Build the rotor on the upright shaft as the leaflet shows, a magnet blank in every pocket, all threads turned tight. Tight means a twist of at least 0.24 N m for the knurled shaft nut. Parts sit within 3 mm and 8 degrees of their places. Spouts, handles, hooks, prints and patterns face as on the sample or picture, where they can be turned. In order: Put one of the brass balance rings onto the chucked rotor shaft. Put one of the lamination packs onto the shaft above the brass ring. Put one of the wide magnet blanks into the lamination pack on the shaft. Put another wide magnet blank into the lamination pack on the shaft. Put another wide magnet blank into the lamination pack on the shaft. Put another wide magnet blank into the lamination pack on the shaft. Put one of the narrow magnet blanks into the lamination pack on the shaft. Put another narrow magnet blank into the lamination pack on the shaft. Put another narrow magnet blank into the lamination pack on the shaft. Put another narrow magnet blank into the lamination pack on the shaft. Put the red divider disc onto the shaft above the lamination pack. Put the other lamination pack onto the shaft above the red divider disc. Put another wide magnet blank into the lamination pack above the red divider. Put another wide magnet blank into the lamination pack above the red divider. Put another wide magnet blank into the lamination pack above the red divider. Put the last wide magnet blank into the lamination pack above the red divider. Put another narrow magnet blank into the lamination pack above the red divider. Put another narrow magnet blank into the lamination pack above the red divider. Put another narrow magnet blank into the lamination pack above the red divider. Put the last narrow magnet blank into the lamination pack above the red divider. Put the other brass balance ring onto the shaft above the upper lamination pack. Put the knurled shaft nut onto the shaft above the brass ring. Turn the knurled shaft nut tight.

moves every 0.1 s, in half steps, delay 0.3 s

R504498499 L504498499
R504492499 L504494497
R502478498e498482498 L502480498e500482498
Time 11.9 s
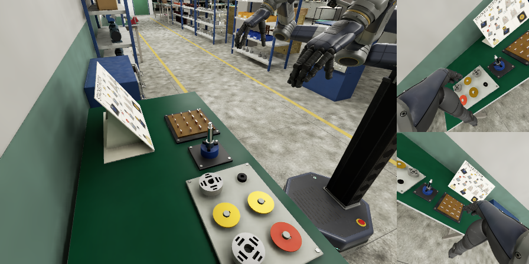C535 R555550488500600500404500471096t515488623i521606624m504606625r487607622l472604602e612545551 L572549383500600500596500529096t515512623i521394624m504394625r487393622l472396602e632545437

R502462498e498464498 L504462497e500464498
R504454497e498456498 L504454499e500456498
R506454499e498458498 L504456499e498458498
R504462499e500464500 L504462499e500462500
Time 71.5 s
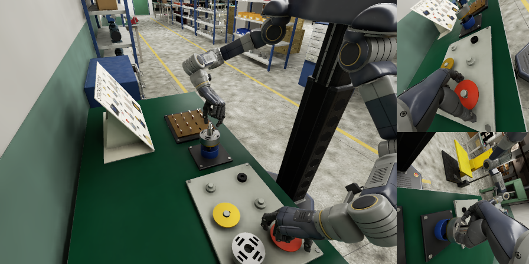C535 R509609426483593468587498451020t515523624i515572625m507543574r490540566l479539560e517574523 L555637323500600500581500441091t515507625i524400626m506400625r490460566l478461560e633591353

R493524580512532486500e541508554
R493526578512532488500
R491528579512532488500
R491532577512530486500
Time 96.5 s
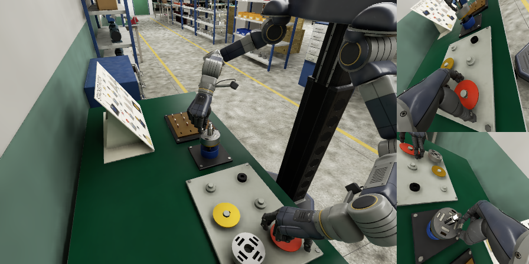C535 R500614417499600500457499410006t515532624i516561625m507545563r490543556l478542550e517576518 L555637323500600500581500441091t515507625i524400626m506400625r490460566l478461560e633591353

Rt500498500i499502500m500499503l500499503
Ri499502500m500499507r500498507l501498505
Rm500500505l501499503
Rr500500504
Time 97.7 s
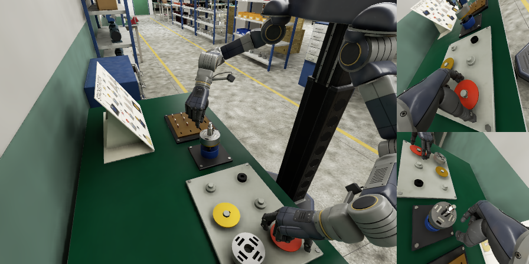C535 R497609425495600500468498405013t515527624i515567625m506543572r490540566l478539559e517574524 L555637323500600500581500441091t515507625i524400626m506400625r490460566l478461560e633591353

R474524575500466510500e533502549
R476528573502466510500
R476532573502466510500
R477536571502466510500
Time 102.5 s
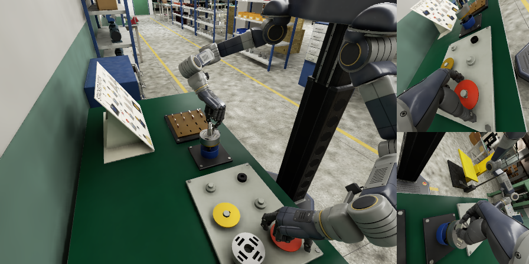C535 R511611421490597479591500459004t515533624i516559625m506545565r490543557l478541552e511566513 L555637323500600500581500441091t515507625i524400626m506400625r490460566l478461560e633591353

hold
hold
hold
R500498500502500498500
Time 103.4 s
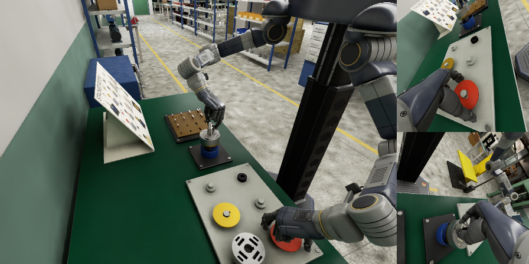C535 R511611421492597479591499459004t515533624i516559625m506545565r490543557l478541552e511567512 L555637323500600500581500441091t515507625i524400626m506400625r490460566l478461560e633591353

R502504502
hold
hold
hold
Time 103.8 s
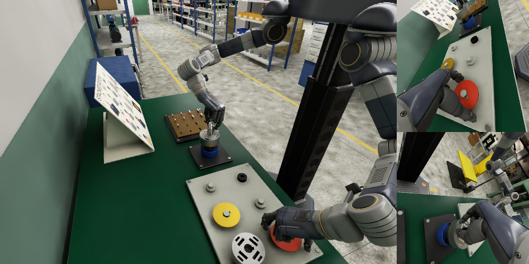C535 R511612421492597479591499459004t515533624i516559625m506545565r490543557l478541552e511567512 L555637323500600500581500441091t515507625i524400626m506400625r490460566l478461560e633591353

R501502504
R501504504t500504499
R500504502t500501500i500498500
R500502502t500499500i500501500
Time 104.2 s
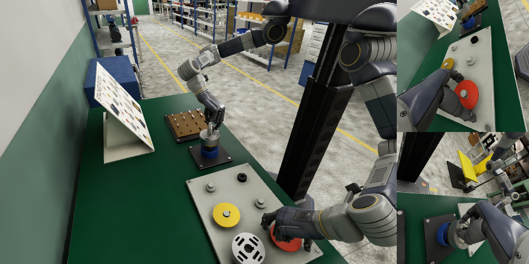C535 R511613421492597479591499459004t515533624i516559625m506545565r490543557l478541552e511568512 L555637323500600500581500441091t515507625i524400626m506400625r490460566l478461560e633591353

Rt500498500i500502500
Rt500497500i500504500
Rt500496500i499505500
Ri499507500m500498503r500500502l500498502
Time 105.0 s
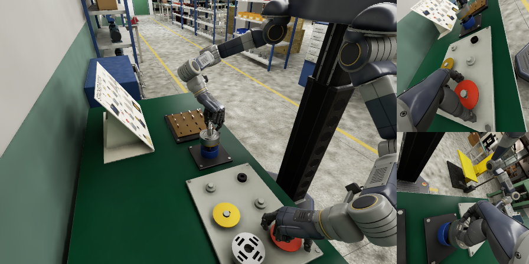C535 R511614421492597479591499459012t515528624i515566626m506543566r490542559l478540554e512568512 L555637323500600500581500441091t515507625i524400626m506400625r490460566l478461560e633591353

Rm500500502r500500502
R501496504m500500502r500500502l500500502
R492480512502504500500m500500502r500500502
R481468521504512497500m500500502r500500502
R462478539505522495500m500500502r500500502e501488532
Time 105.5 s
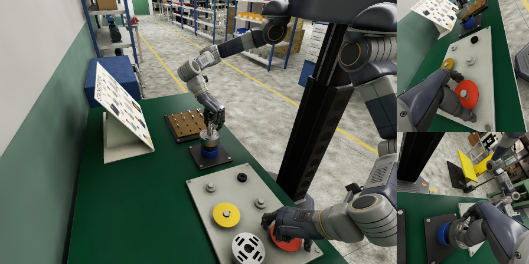C535 R511614421492597479591499459013t515528624i515568626m506543570r490540563l479539558e512568512 L555637323500600500581500441091t515507625i524400626m506400625r490460566l478461560e633591353

R445498556505530493500m500500502e507496541
R436512564507532493500m500501502e511500543
R438520563507532493500e511500539
R437522561507532495500
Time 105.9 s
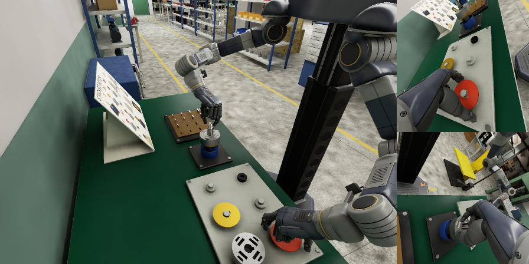C535 R506609425492598482587498451013t515528624i516568626m507543572r490540566l479539560e511566516 L555637323500600500581500441091t515507625i524400626m506400625r490460566l478461560e633591353

R437524561507534495500
R439526559507534495500
R441530559507532493500
R443536558509532492500e506502511
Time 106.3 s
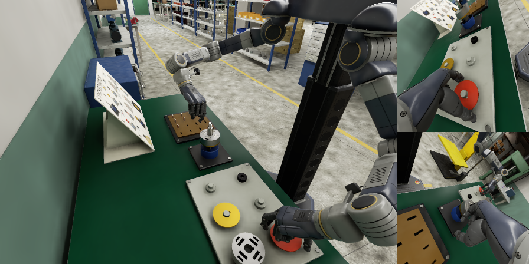C535 R492613439493599488572497431013t515528624i516568626m507543574r490540566l479539560e514566525 L555637323500600500581500441091t515507625i524400626m506400625r490460566l478461560e633591353

R444540554509532494500e503500508
R453540544508528497500e502504502
R467540534506522497500e504510497
R483534519504516497500e503510495
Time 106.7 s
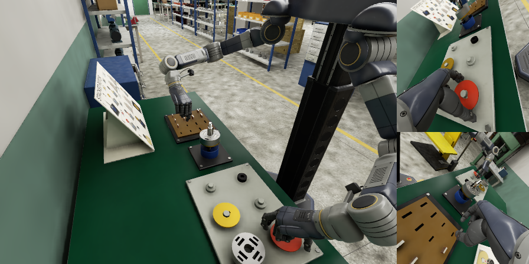C535 R479620452497600495553498415013t515528624i516568626m507544574r490540566l479539560e516568529 L555637323500600500581500441091t515507625i524400626m506400625r490460566l478461560e633591353

R495526507
R500514502500504500500
hold
hold
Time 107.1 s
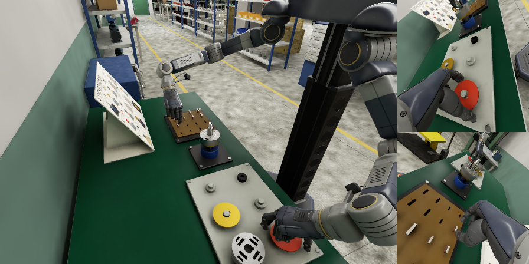C535 R471629459500600500537500407013t515527624i516567626m507544574r490540566l479539560e517569530 L555637323500600500581500441091t515507625i524400626m506400625r490460566l478461560e633591353

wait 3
R502498500
hold
R502498500
hold
hold
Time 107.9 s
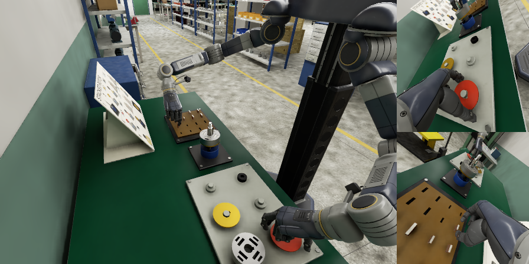C535 R471631459500600500535500406013t515528624i516567626m507544574r490540566l479539560e518570529 L555637323500600500581500441091t515507625i524400626m506400625r490460566l478461560e633591353

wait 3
R502512502
R503526504t500503501i500495500
R503526504
R500518502t500504500i500494500
Rt500502499i500498499
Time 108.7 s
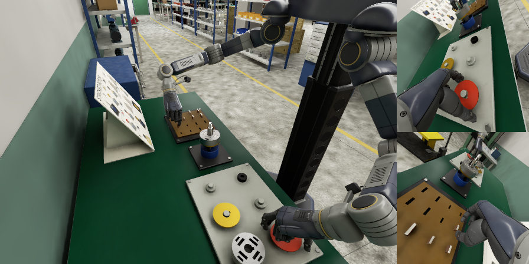C535 R471631459500600500535500406013t515527624i516567626m507544574r490540566l479539560e518571529 L555637323500600500581500441091t515507625i524400626m506400625r490460566l478461560e633591353

Rt500506498i500494498m500500499r500500499l500500499
Rt500503500i500498500m499500500r500499500l501500500
Rt500502500i500497500
Rt501508498i502492498m500500498r500500498l500500498
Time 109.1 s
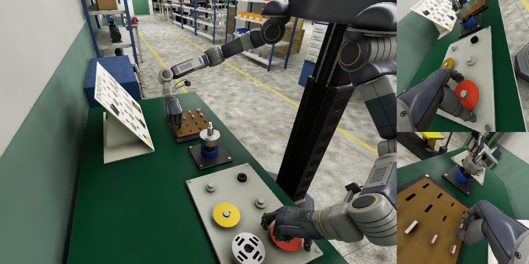C535 R471636459500600500535500406007t515531625i516562626m507544574r490540566l479539560e518573528 L555637323500600500581500441091t515507625i524400626m506400625r490460566l478461560e633591353

R502498502t501514495i502486494m500500497r500500497l500500497
R502488502i502487495m500500497r500500497
R502476502500498500500t501514495i502486495m500500497r500500497l501501497
R504460497500494500500m500500497r500500497
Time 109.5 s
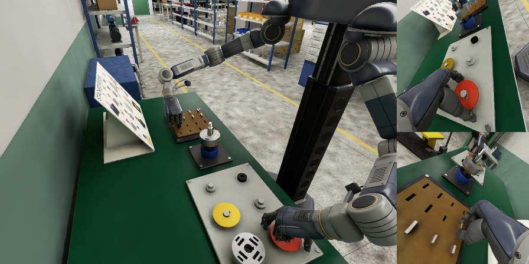C535 R471636459500600500535500406003t515533624i516559625m506544573r490540565l479539559e518573528 L555637323500600500581500441091t515507625i524400626m506400625r490460566l478461560e633591353

R508446488500490500500m500500497r500500497l501501498e486472498
R521434470500484500500t502514496m500500497r500500497l500500498e480466491
R532428452500476500500e478466479
R541430440500472500500m500500497r500501498l500500498e476468467
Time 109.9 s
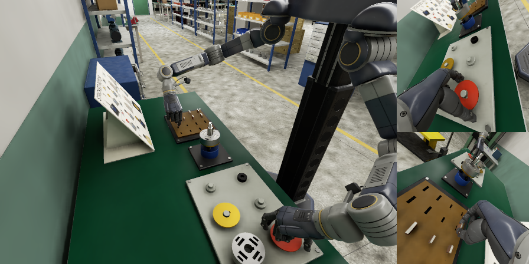C535 R471631459500600500537500407002t515534624i516558625m506544569r490540561l479540555e517571529 L555637323500600500581500441091t515507625i524400626m506400625r490460566l478461560e633591353

R544434434500472500500e475470458
R545440432500472500500m500500497r500501499l500501498e475472449
R547444429500472498500e478472443
R549448427500472498500m500501498r499501499l500501499e481472436
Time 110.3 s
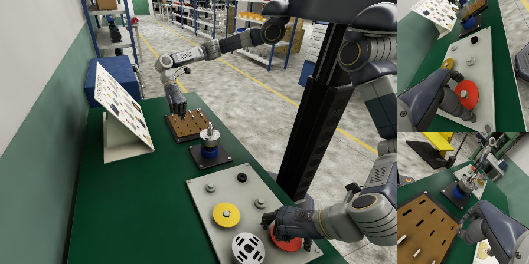C535 R477616450500600500552500414002t515534624i516558625m506544566r490540558l479540553e513564525 L555637323500600500581500441091t515507625i524400626m506400625r490460566l478461560e633591353

R550454425500472500500e484474430
R554462422498472500500e487478423
R553470420498472500500r500502499e492480418
R553486418500472500500e499482409
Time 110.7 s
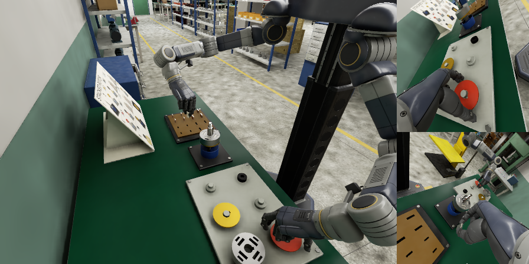C535 R487604434500600501569500427002t515534624i516558625m506545563r490541557l478541551e508557513 L555637323500600500581500441091t515507625i524400626m506400625r490460566l478461560e633591353

R552506420500474500500
R541534440498474500500
R526556463498476500500
R513556484500484500500
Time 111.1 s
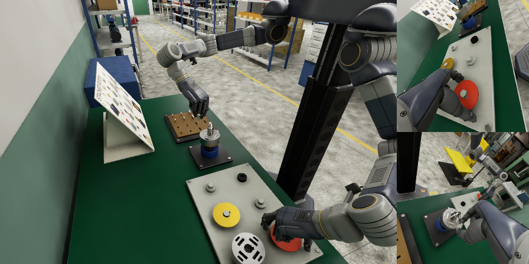C535 R498598416500600500583500444003t515534624i516558625m506545563r490543556l478542551e507553496 L555637323500600500581500441091t515507625i524400626m506400625r490460566l478461560e633591353

R506542497500492500500
R501522504
hold
hold
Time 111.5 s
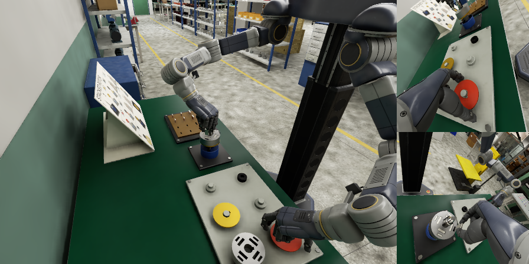C535 R504608406500600500591500458003t515534624i516558625m506545563r490543556l478542551e510556483 L555637323500600500581500441091t515507625i524400626m506400625r490460566l478461560e633591353

hold
hold
hold
hold
hold
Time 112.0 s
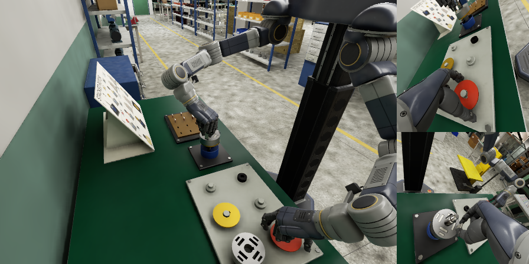C535 R504611406500600500591500459003t515534624i516558625m506545563r490543556l478542551e510558482 L555637323500600500581500441091t515507625i524400626m506400625r490460566l478461560e633591353

hold
R503498504
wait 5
R501500504500502498500
R500502502497504496500
R500504502
R501504504
R501506504
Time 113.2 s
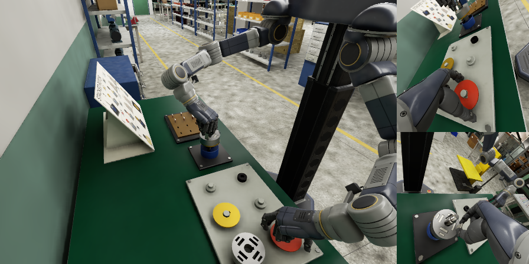C535 R504611406501600500591499458003t515534624i516558625m506545563r490543556l478542551e510558482 L555637323500600500581500441091t515507625i524400626m506400625r490460566l478461560e633591353

R501506504
R502504502
hold
hold
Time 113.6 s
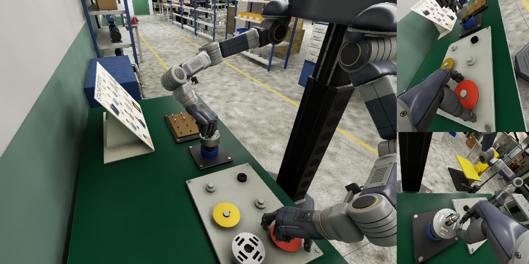C535 R504612406502600499590498457003t515534624i516558625m506545563r490543556l478542551e511559483 L555637323500600500581500441091t515507625i524400626m506400625r490460566l478461560e633591353

hold
R501502504
R501504504t502511497i502490497 L498496502t500497500i500504500m500504500
Rt501504499i501496499 Lt500489500i500512500m500512500
R502502502t500499500i500501500 Lt500489500
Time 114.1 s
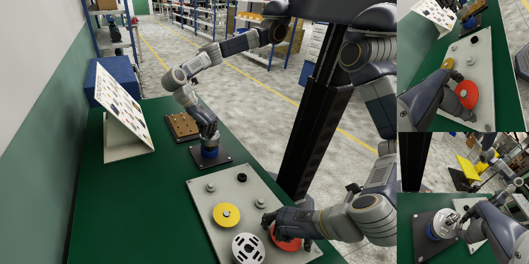C535 R504613406502600499590498457003t515534624i516558625m506545563r490543556l478542551e511559482 L555637323500600500581500441091t515507625i524400626m506400625r490460566l478461560e633591353

Rt499498500i499502500 Lt500496500i499501500m500502500
Rt499497500i499503500 Lt501479501i499507501m500507499r500500498l501500498
Rt500496500i500503500 Lt502461497i498516501m500516498r500500497
Rt500494500i500504500m500499505r500498503l500499504 Lt502455493i499523499m499522496r500500497l501500497
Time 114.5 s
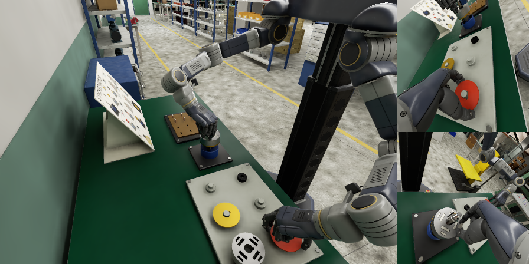C535 R504614406502600499590498457005t515533624i516560625m506545563r490543556l478542551e511560482 L555637323500600500581500441076t515500624i524409625m506409626r490460566l478461560e633591353

Rt500494500i500504500m500499504r500497504l500499503 Lr500500497
Rt500494500m500499507r500500505l501498506 Lt502456492i498525499m500524496r500500497l501500498
Rm500500504r500499503l500500503 Lr500500497l500500498
Rt500497501m500501504r500500502l500500503 Lr500500497l500500498
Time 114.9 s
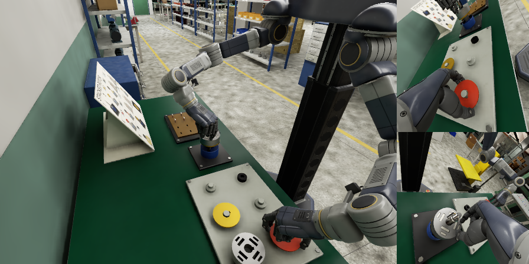C535 R504614406502600499590498457011t515529624i516565625m506544565r490542558l478541553e511560482 L555637323500600500581500441073t515496625i524409626m506408625r490460563l479461557e633591353

R501498504t500499501i500499500m500500505r500499505l500499503
R501492504t501507499i501493498m500499503r500500503l501499502 Lr500499497l500499498
R501468506500504500500t501514497i501488497m500500498r500500499l501500498e493482507
R502438510498510502500t500501500i499502500m500500501r500500501l501500501e486472525
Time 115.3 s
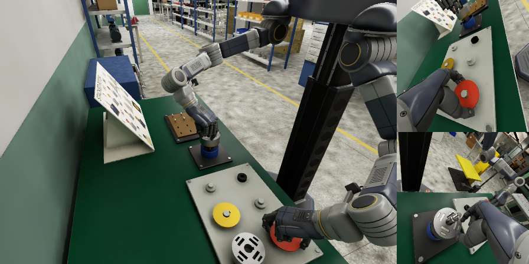C535 R504614406502600499590498457016t515525624i516567625m506544571r490541562l478540557e511560482 L555637323500600500581500441072t515496625i524409626m506409625r490460559l479461554e633591353

R497422529497516505500i499507502e481472554 Lr500499499l500499498
R493420552495520505500m500500502l500500502e481476578 L503496504
R487442579495524505500 L503486504
R484472598495524505500t500499500 L501476504r499499499
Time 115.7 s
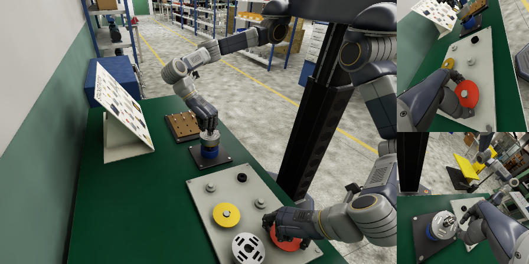C535 R504605407500600499588499453006t515531623i516562624m506544573r490540565l479539559e509556485 L555637323500600500581500441072t515496625i524409626m506409625r490459557l478460552e633591353

R481500607495524505500e514520621 L496462511500498500500
R481518607495524507500e526524617 L491448520500492500500e507490493
R483530604495524507500e537532609 L479442542500486500500e508498501
R483538602495524505500e547536602 L469444566500482500500e504510510
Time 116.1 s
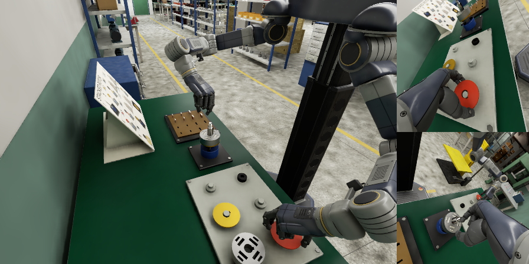C535 R500595425495600495579501438013t515527624i515566626m506544574r490540566l479539560e507555507 L555633324500600500581500441072t515496625i524409626m506409625r490458556l478459551e633591352

R482546600495524505500e556538592 L461450580500480500500e496514513
R484550598495524507500t500496500i500504500e563538583 L457452584500480500500e489512510
R483554594495524507500t500495500i500505500e569540574 L456456587500480500500e483512507
R485558590497526507500e573540563 L456460587500478500500e476510504
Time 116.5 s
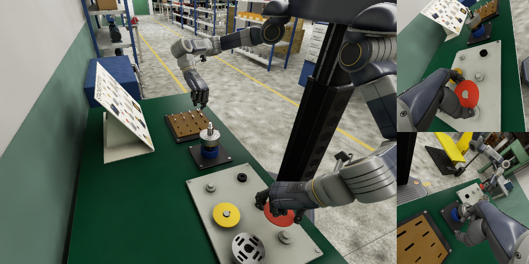C535 R496602447489599492566501425013t515527624i515566626m506544574r490540566l479539560e515561532 L549622334500600500587500450072t515496625i524409626m506409625r490458556l478459551e635591353

R486564586497524505500e574540553 L456464587502478500500e470508501
R487566581495522505500e574540540 L456466587502480502500e463504496
R489562567497520507500e565536528 L456468587500480502500
R492554550499518506500e551530516 L456468589500480500500
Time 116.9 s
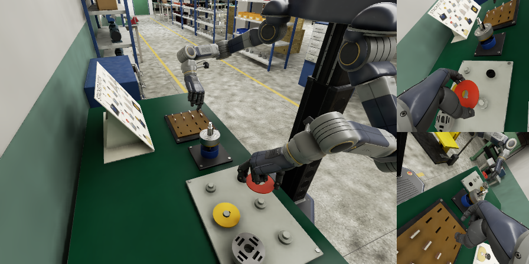C535 R492614467483598491550501414020t515523624i516571626m506544574r490540566l479539560e530570549 L540612353501600500594499465072t515496625i524409626m506409625r490458556l478459551e632593355

R497542529498512502500e532522507 L456470589500478500500
R498530512498506502500 L456472587500478500500
R501516504 L454474589502480502500t504455492r500499500
L454476589502480502500
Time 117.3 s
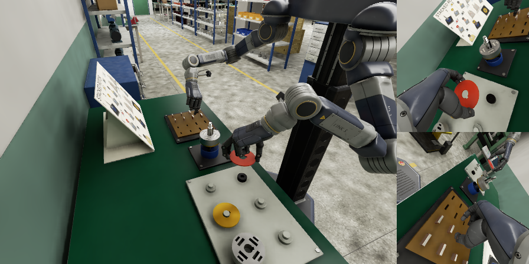C535 R489627480478597491537500407020t515522624i515571626m506544574r490540566l479539560e545578556 L529606372500600500598500479072t515496625i524409626m506409625r490458556l478459551e622593353

L456478589500478500500
L456480590500478500500
L454484591500480502500e397472527
L458490586500480502500e406472534
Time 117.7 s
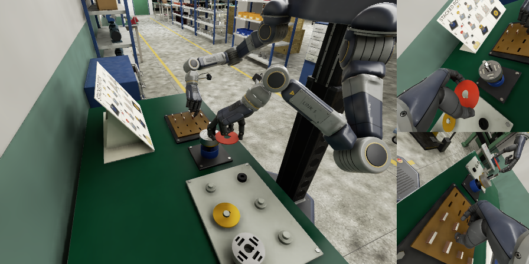C535 R489631481477597491536500407020t515522624i515571626m506544574r490540566l479539560e547580556 L520601389500600500600500492072t515496625i524409626m506409625r490457556l478459551e603591352

L469504566500484500500
L479516544502490500500
L491512522502494502500
L501504506500498502500
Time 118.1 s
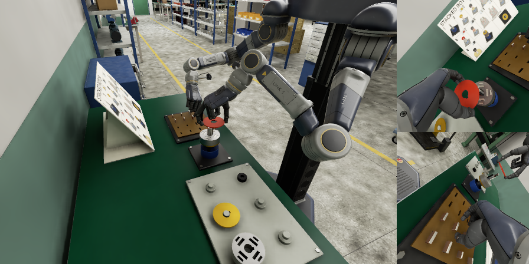C535 R489631481477597491536500407020t515522624i515571626m506544574r490540566l479539560e547580556 L509598410500600500600500510072t516496625i524409626m506409625r490457556l478459551e581585358

hold
hold
hold
hold
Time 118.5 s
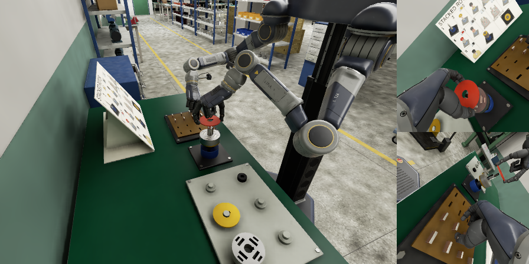C535 R489631481477597491536500407020t515522624i515571626m506544574r490540566l479539560e547580556 L507600414500600500599500514072t516496625i524409626m506409625r490457556l478459551e576585362

R502500498
L504500497
hold
R502498498
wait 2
L504510497502500500500
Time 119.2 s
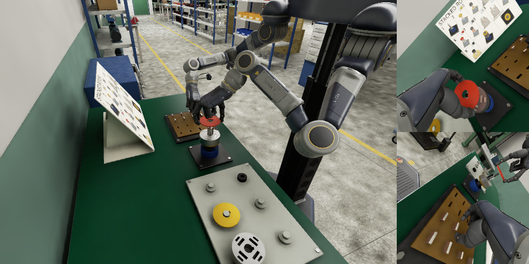C535 R489631480477597491536500407020t515522624i515571626m506544574r490540566l479539560e547580556 L507600414500600500599500513072t516496625i524409626m506409625r490457556l478459551e577585362

L504524497504500499500
L504528497504500499500
L504522499504500501500t502455492m501523497
L504512499
hold
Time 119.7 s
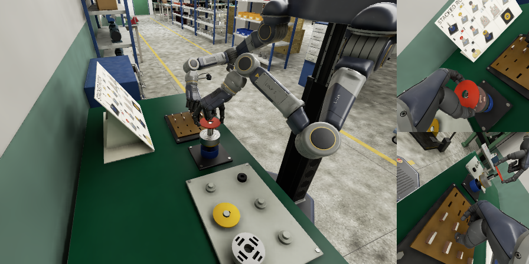C535 R489631480477597491536500407020t515522624i515571626m506544574r490540566l479539560e547580556 L507603413500600502599500513072t516496625i524409626m506409625r490457556l478459551e579587362

hold
hold
hold
hold
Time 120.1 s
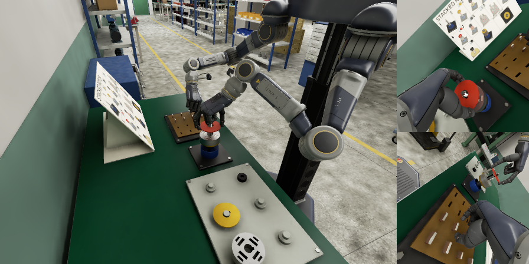C535 R489631480477597491536500407020t515522624i515571626m506544574r490540566l479539560e547580556 L507606413500600503599500513072t515496625i524409626m507408625r490457556l478459551e581589362

L502502500
L502506500
L502508500498500500500
L504508499
L504508499
L502506500
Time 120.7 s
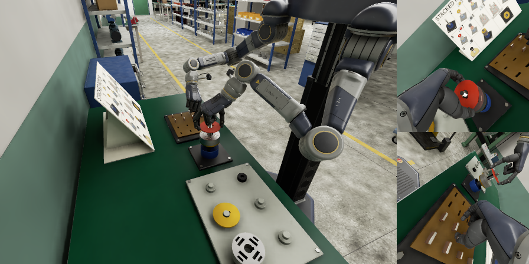C535 R489631480477597491536500407020t515522624i515571626m506544574r490540566l479539560e547580556 L507607414500600503599500513072t515496625i524409626m507408625r490457556l478459551e581590362

L502504498498500500500
L502500500
hold
hold
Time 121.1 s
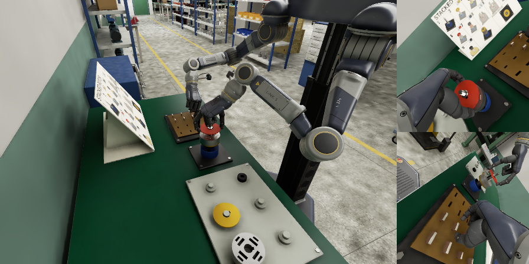C535 R489631480477597491536500407020t515522624i515571626m506544574r490540566l479539560e547580556 L507609414500600502599500513072t515496625i524409626m507408625r490457556l478459551e582590363

L502514498e506502497
L502528500t503466496i497518500m499518498e514508498
L504532499t501488500i499506500m500506500
L504526499t500501500i500499500m500499500
